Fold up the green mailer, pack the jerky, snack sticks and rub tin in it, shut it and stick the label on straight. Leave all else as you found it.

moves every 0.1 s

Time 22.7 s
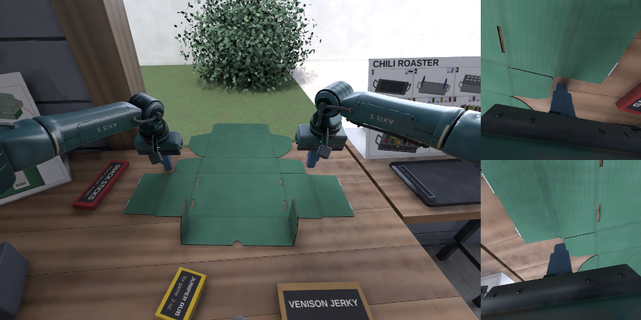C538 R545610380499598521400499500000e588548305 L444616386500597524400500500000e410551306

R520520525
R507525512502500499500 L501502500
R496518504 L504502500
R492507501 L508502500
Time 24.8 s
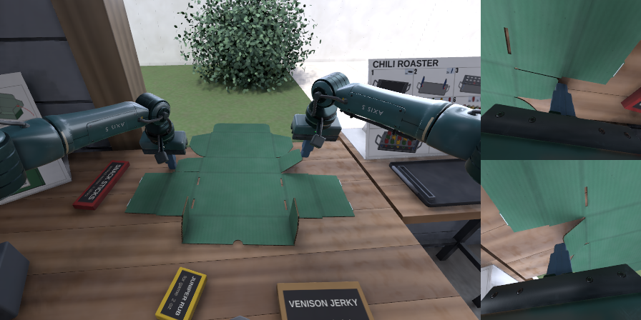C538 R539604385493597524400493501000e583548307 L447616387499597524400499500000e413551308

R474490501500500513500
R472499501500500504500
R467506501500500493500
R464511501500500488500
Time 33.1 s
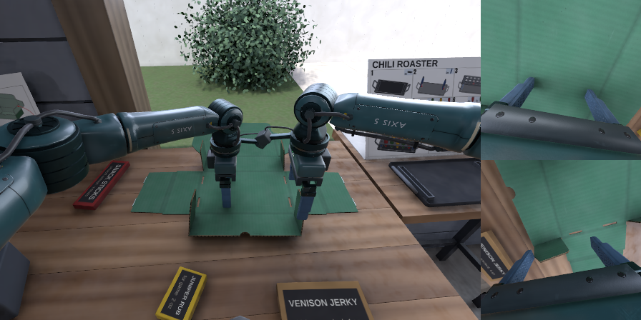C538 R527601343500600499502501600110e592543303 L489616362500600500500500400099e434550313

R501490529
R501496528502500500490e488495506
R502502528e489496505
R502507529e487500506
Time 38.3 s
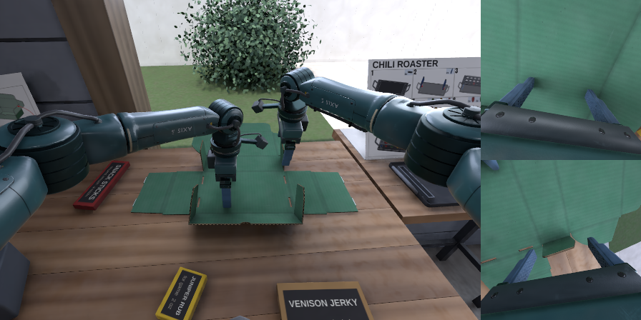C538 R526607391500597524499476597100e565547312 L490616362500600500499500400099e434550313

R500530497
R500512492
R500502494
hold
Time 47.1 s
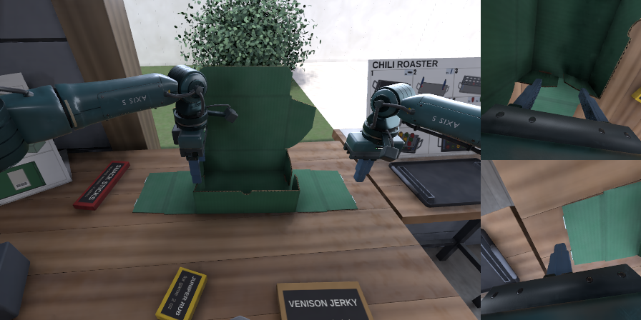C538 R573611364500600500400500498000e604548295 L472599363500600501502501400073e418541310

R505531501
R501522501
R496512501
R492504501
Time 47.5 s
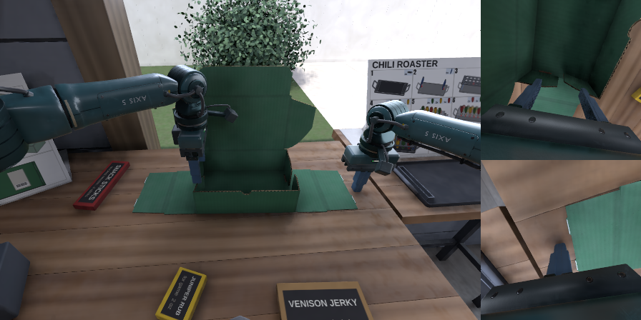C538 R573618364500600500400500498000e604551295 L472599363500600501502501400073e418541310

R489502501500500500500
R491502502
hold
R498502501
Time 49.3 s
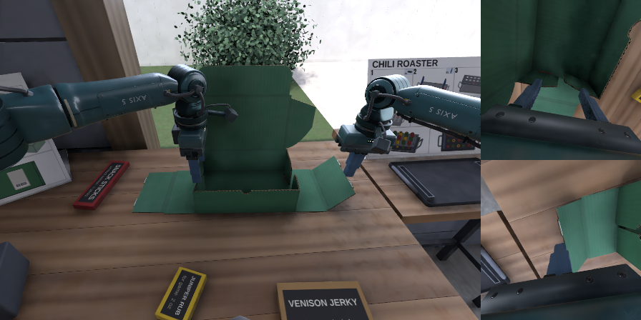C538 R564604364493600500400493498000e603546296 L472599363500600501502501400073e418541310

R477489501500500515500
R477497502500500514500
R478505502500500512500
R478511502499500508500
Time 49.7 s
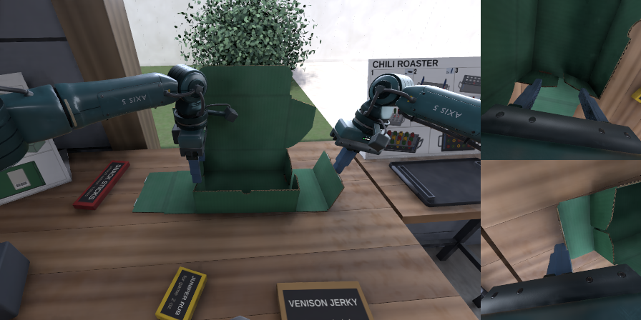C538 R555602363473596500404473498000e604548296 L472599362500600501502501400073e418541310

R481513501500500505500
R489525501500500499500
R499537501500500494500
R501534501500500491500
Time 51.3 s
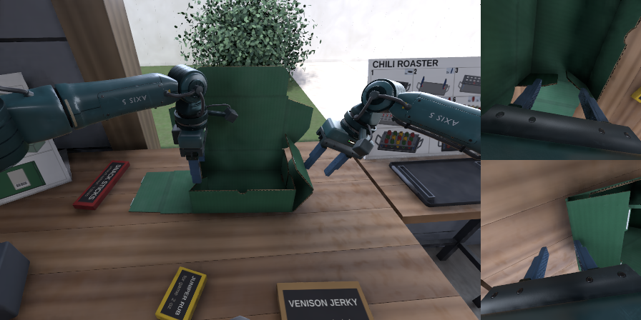C538 R542600363461592508408461498054e604551295 L472599362500600500502500400073e418541310

R480491501508503496520e500488501
R481495501507503497500e499491501 Le499505500
R481498502507503499504
R480503502507503502500
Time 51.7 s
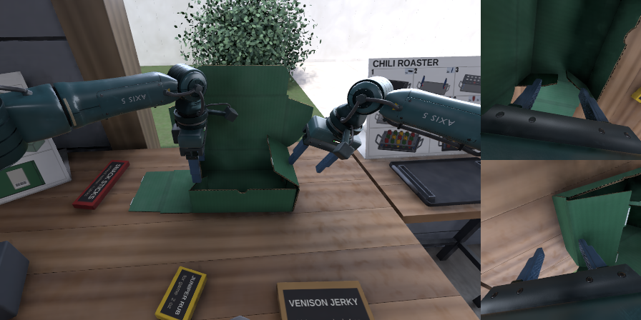C538 R534597363465591521407464499068e604547295 L472599362500600501502501400073e418540309

R480506501506502505493
R480504501506502505500
R480503501506502502495
R481504502506502499500
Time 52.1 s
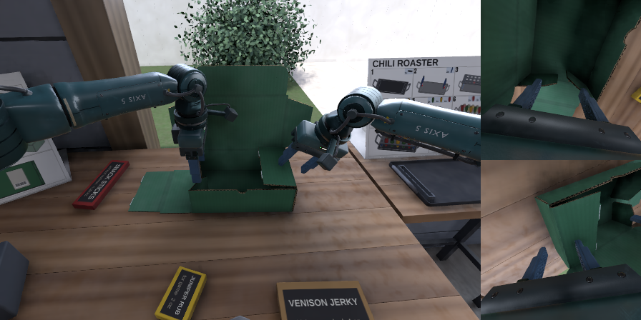C538 R526598363461587531408460498055e604549295 L472599362500600501502501400073e418540310

R485505503506503496496
R491509504509503488500
R497515506512504479492
R502519509513503475500
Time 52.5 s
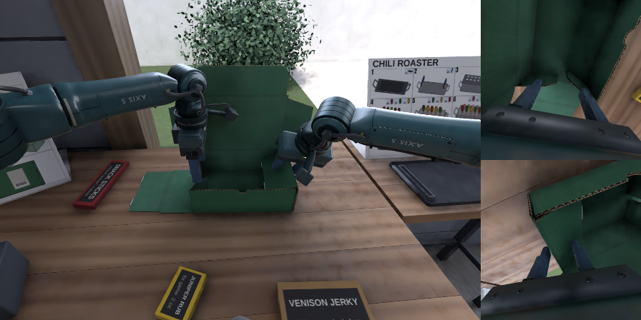C538 R523602364481587546402480498043e599547299 L472599362500600501502501400073e418540310

R505521511513503476488
R506522512510502485500
R509523512507501494483
R510514508503500495500
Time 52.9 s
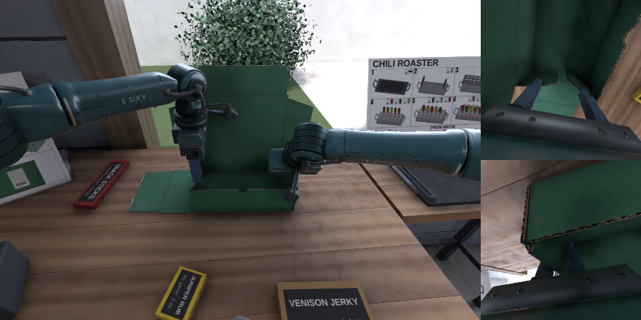C538 R524609368496582558400497497020e593548303 L472599363500600501502501400073e418541310

R511508504500501490483
R511504503500501487500
R510503503500501487500
R509502503500502490500
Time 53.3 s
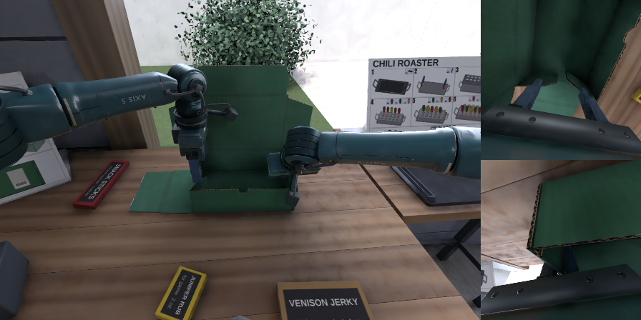C538 R526610368506581558401510496013e590547304 L472599362500600501502501400073e418541310

hold
hold
hold
R504503504500502495510
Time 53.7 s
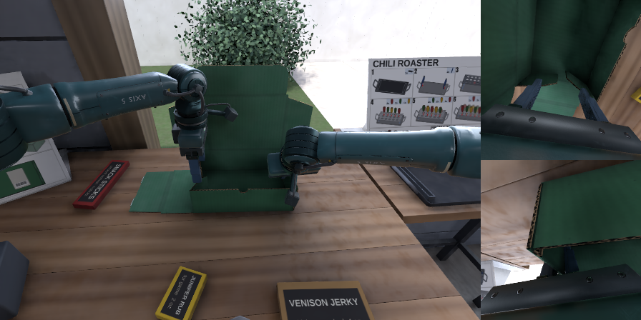C538 R526610368506581558401510496013e590547305 L472599362500600501502501400073e418540310

R502504505500501495509
R502507505
R502510503
R503514502
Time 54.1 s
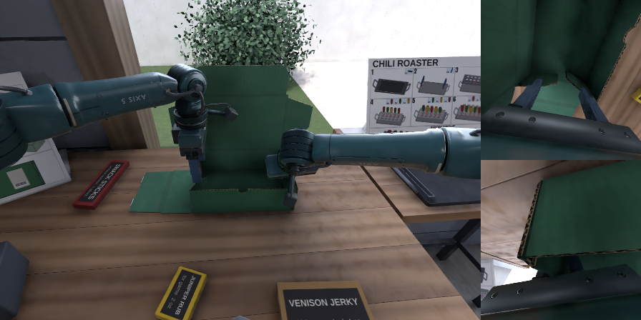C538 R526611369509581558401513497022e588547305 L472599362500600501502501400073e418541310

R503519501
R503522501
R503522502
R503522502
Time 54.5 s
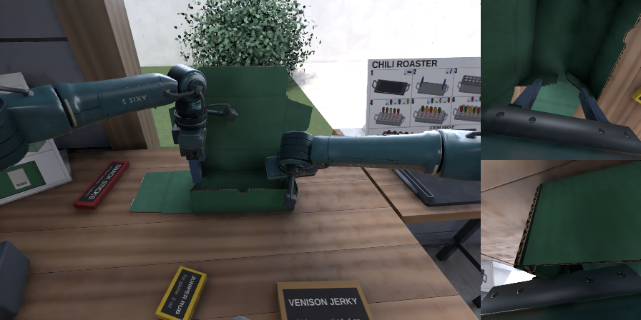C537 R526613370509582557401513497022e588548306 L472599363501600501502501400073e419541310

hold
hold
hold
R502521503
hold
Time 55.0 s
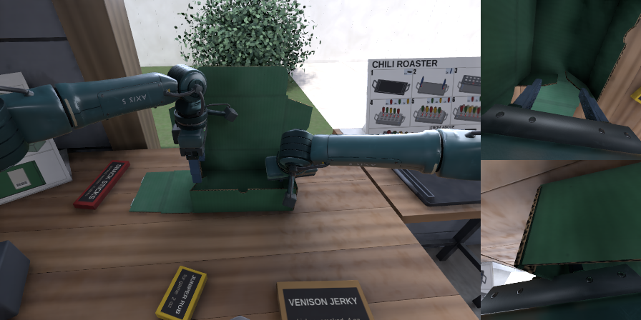C537 R526613370509583556401513496022e587548306 L472599363501600500502500400073e419541310

R503521503
R503521503
R503522503
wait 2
R502512503
R502504503503501499496
R502502503
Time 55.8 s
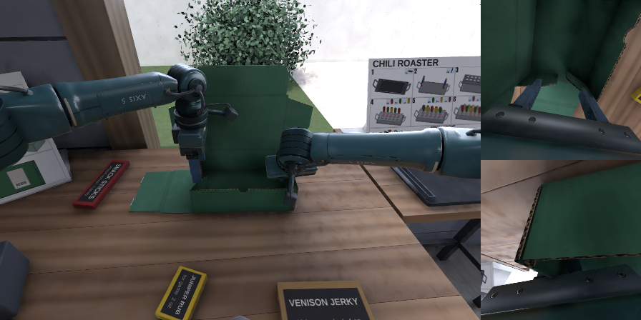C538 R526612369509583555401513496019e587548306 L472599362500600500502500400073e418541310

hold
R502509503
R502516503
R502519502
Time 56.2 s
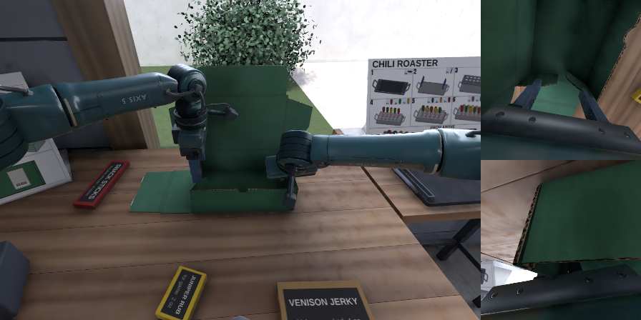C538 R527612370510581557401514497020e588548306 L472599363500600501502501400073e418541310

R502521502
R502522502
hold
hold
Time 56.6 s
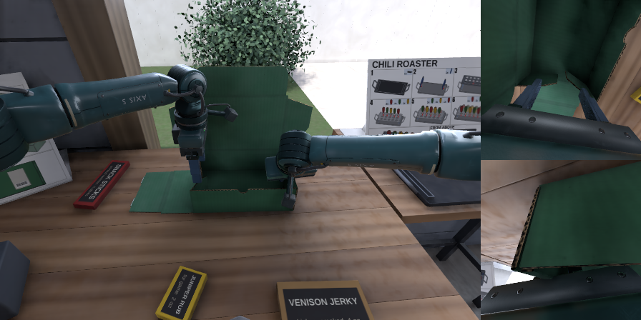C537 R526613370510582556401514497020e587549307 L472599363501600500502500400073e419541310

hold
R503520503
hold
R503520503503499500505 L499512499499500501493
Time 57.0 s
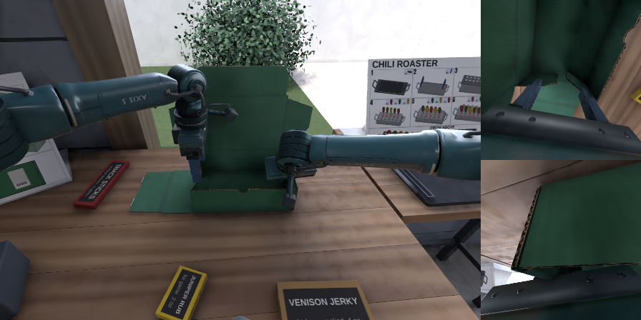C537 R527613370510583555401513497019e587549307 L472599363501600500502500400073e419541310

R501517503503499498500 L497504500
R500514503503500496500 L493491501500500501484
R499512503503500497500 L485483502500507500500
L477484501500517500485
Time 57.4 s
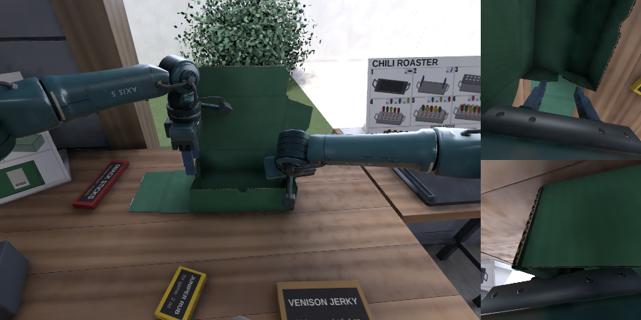C538 R526613369512582556401516497024e586548307 L467594362500600500496500400050e416539309

L471493499500526500500
L470499499500530500487
L470502500499531500500
R499513502502501499500 L470505500499531500490
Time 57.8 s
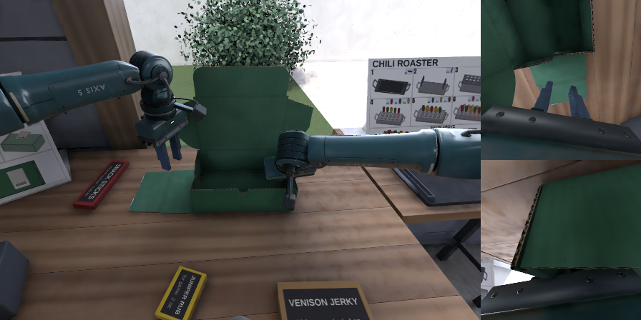C538 R526613369511582556401516496024e586548306 L456592361500600501459501409032e406538305

L470509500499531500500e480502490
L469512501499531500492e481501489
L470514501499531500500e483505490
L470516501500531500493
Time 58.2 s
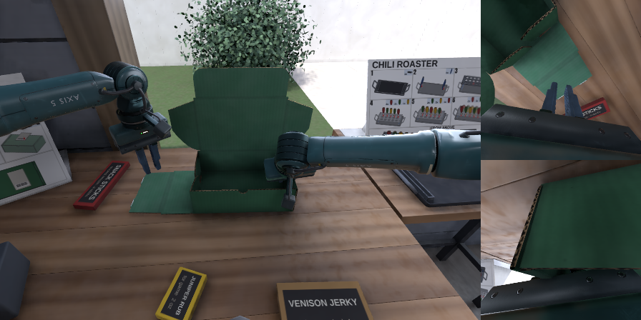C538 R526614369512582556401517496024e586548306 L442598361500600500420500440011e398541301

L470516502500531500500
L470516502500531500493
L470516502499531500500
L470516502499531501500
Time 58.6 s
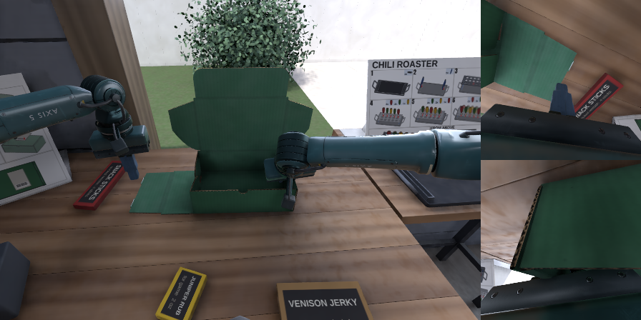C538 R526614369512582556401517496024e586548307 L429604361500600500402500482000e392544297

L478513502500523501500
L490507502500511500500
L498503502
hold
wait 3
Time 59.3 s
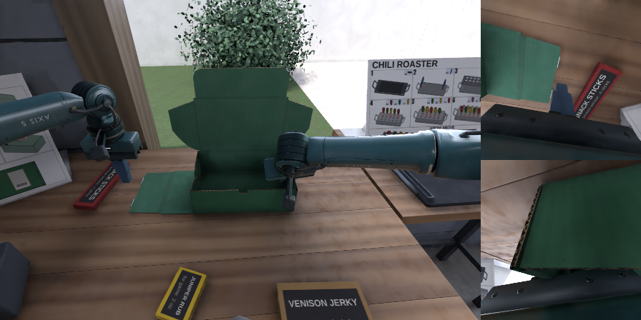C538 R526614369512582556401517496024e586548307 L425606361500600500400500497000e390546295

L500503503
hold
hold
hold
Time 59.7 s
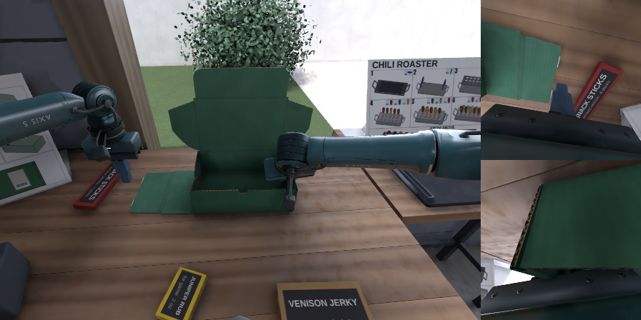C538 R526614369512582556401517496024e586548307 L425606361500600500400500497000e390546295

L498516501
L497530501
L497531501
L501522502
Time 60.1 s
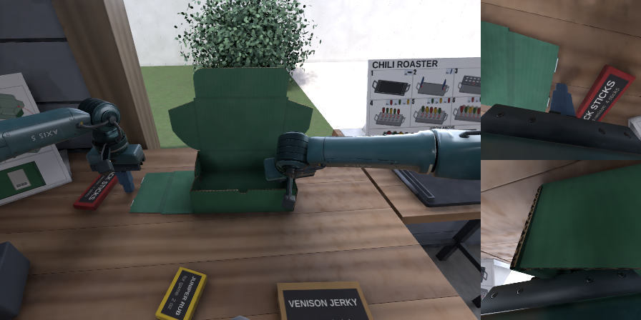C538 R526614369512582556401517496024e586548306 L424616361500600500400500497000e391549295

L505513502
L507506502
L509503501
R498513502 L510503501
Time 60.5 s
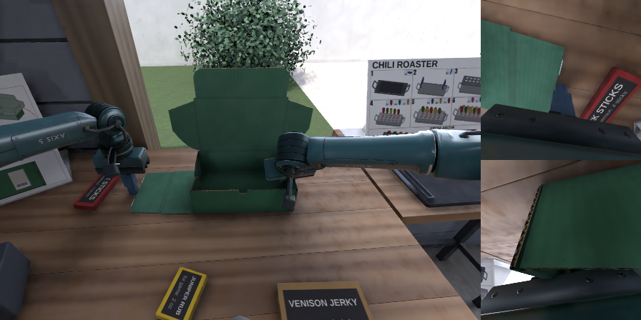C538 R526614370512582556401517496024e586548307 L427617362500600500400500497000e392551296

hold
hold
L505495502
L506487502
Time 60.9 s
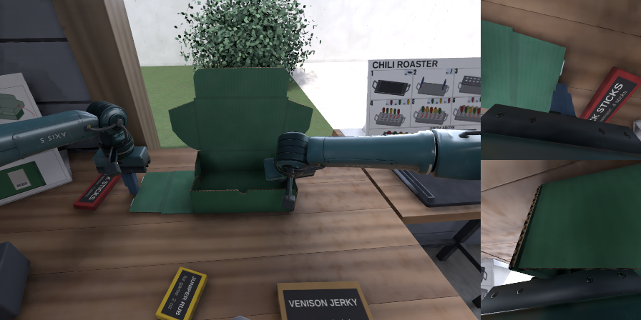C538 R526614370512582556401517496024e586548307 L427616361499600500400499496000e392550296

L510478502
L514474502500501498500
L518474502500501493500
L522478502500500487500e498493498
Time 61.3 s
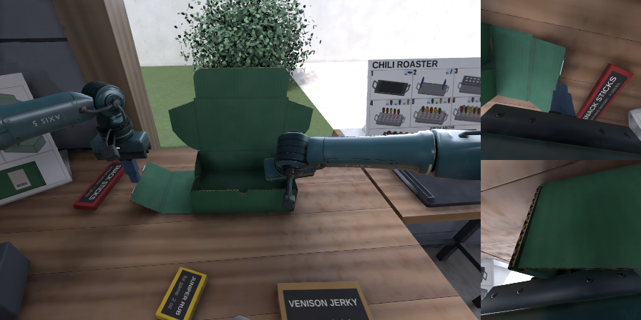C538 R526614370512582556401517496024e586548307 L431605362504600500400504497000e392547297

L522484502500500485500
L523490502501500485500
L522498502500500486500
L523506502500500488500
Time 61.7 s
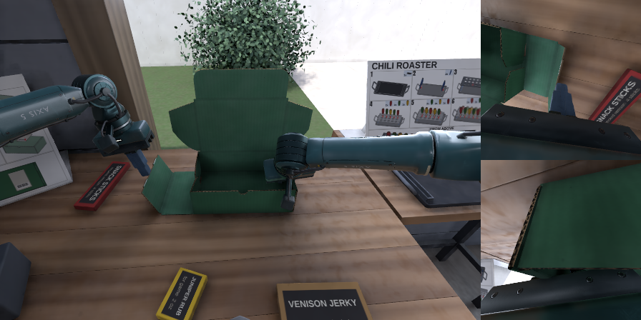C538 R526614370512582556401517496024e586549307 L440601362524597501403524497000e391547296

L522512502500500492500
L519515503500500495500
L510526502500500500500
L502538502499500506500
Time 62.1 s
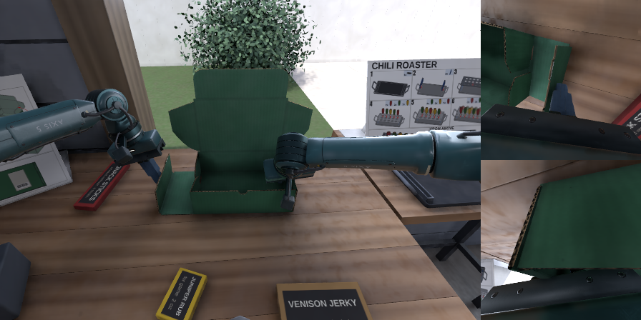C538 R526614370512582556401517496024e586549307 L446609362527596501404527497000e392551297

L499535501499500509500
L501523501500500508500
L504510501500500503500
L508501501499500496500
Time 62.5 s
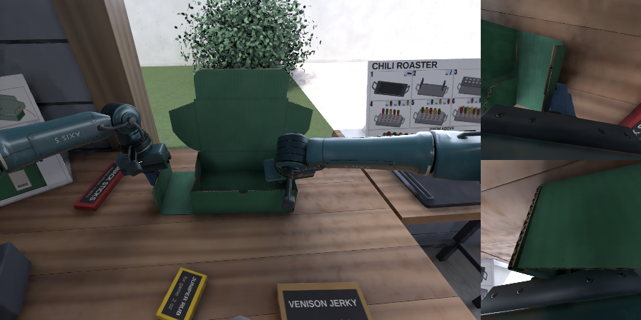C538 R526614370512582556401517496024e586549307 L445616362519598501402519497000e395553299

L510494501499501492500
L512488501500501490513
L513484501500501489500
L513483501501500489527
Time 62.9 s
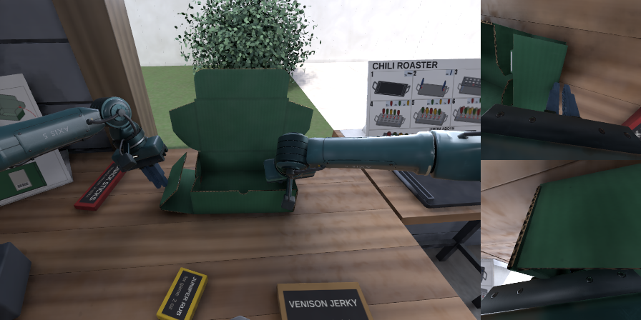C538 R527614370512582556401517496024e586549307 L447610362531595501405531497012e393553297

L515483501502500490500
L518482502503499491524
L516481502505498496500
L515480502506497500520e497487499
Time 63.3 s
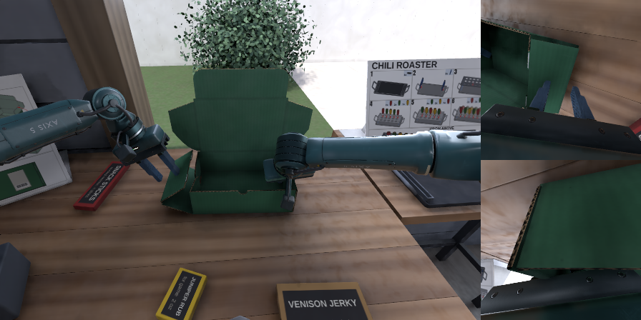C538 R526614370512582556401517496024e586549307 L453602362539592508408539497045e391552295

L517485502507497503500
L519491502508497504520
L520495502508497503500
L519500502507497502504
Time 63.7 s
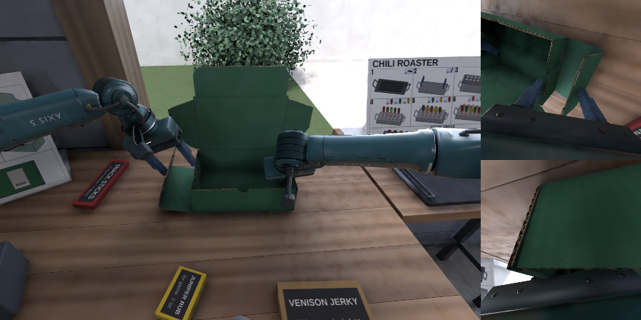C538 R526613370512582556401517496024e586548307 L461596362534592520406535497069e391546296

L519504502506498498500
L520506502506498495492
L520505503506497495500
L519502503506497498494
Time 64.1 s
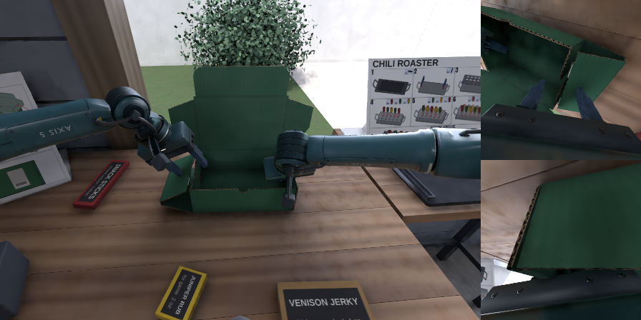C538 R526613370512582556401517496024e586548307 L469598363537588530408539497056e392548296

L517501503506497500500
L514503504507498503496
L508509505509497512500
L503514506511497520491
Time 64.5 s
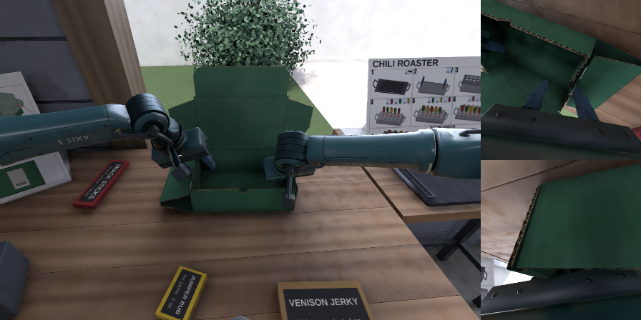C538 R526613370512582556401517496024e586548307 L473599364529587540405532498051e396546299

L499519509512497524500
L496521512512498523488
L494525512509498515500
L491530511505499506484
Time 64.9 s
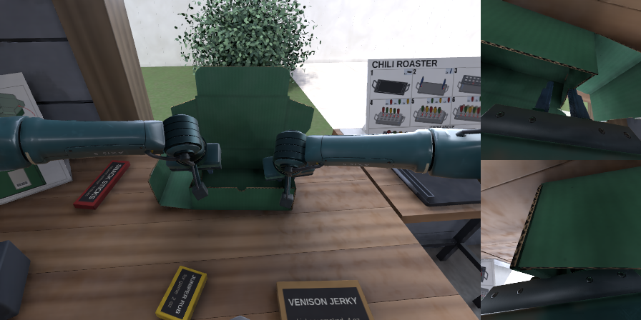C537 R526613371512581557401517498025e585548308 L473603368501581558400503497026e405544306

L488530509500500505500
L487530507497500509486
L487529507495499511500
L487528507494499511500
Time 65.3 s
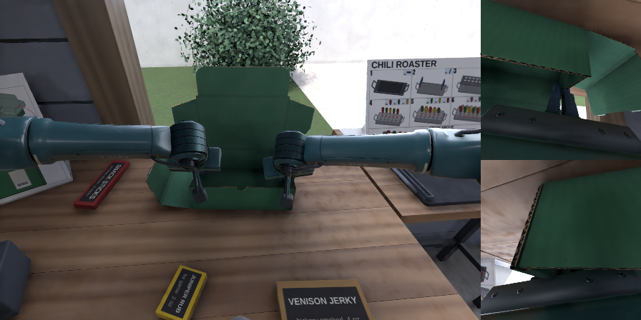C537 R526613371513581557401517498025e585548308 L471603368491579561400491497006e407544307

L489528507494499508500
hold
hold
L494516507496499500508
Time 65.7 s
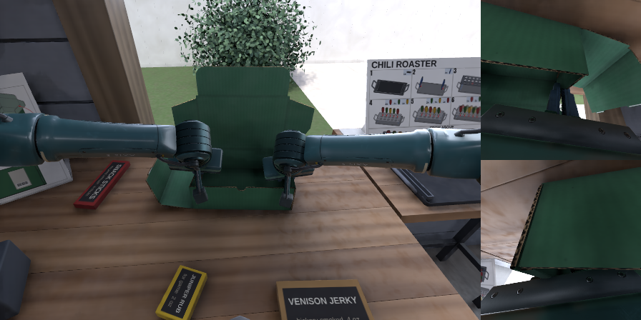C537 R526613371513581557401517498025e585548308 L470603368487579560401486497006e409543308

L495505506495499500516
L497495501491499497500
L498486495488499493512
L496479491483499492500
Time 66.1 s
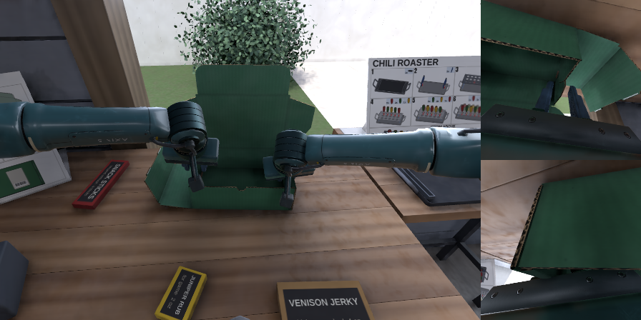C538 R526613369513582556401517498025e585548307 L469599366490585551401490497030e408540306

L493478492479499493500
L492479495476499493500
L491482496477499494500
L495489499486499496500
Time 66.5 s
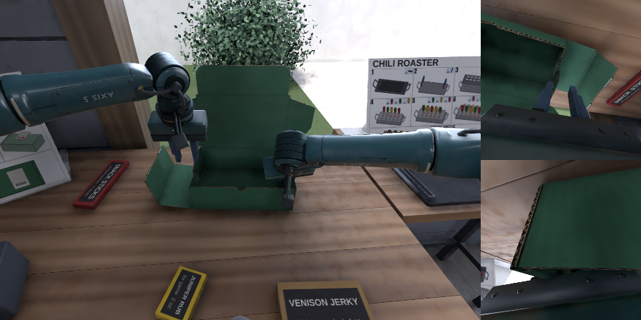C538 R526613370513582556401517498025e586548307 L465589363499598519400500497030e407537305

L499497501495500499500
hold
hold
L479502504496501495489
